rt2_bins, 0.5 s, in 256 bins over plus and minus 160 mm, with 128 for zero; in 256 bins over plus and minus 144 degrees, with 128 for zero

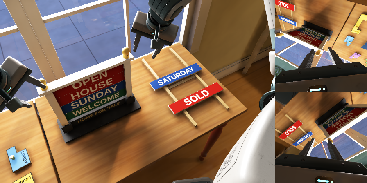R 538 -134 415, 36 -15 -92, 87 41 27, 60. L 686 230 415, 26 -37 -89, -2 92 -39, 60. Base. Camera 179 340 951, 39 -47 -79, -78 -63 -2

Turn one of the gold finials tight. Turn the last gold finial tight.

0 128 128 127 128 128 128 136 129 127 127 128 128 128 135 128 128 128
